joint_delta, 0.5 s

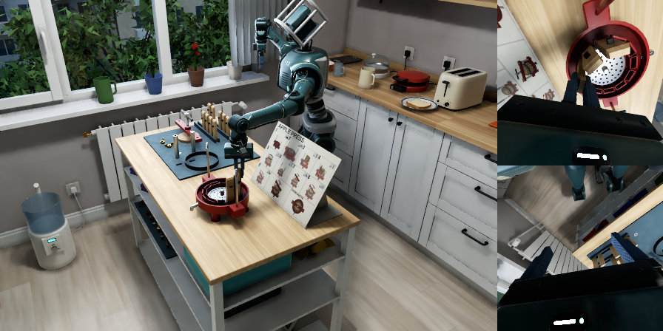R joints 127 48 -82 131 -47 99 -92, 248 -151 360, -1 0 -100, -1 100 0, 110. L joints 97 79 -100 42 -87 89 53, 357 726 167, 0 0 -100, 100 0 0, 11. Torso joints 377. Base. Camera 315 2151 1000, 0 -87 -49, -100 0 -1

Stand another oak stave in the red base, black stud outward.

R500501500500500500500500 L515500505501487516501514
